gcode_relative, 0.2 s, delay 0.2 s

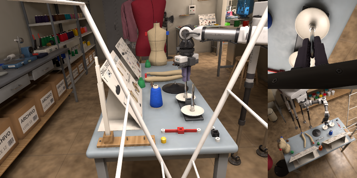R 744 51 132, 0 0 -100, -98 -20 0, 9. Base. Camera 1212 851 467, -22 -90 -38, -96 27 -8

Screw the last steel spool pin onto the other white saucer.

G91 G1 X-0.3 Y0.3 Z-0.1 A0.0 B0.0 C-24.0 S0.4
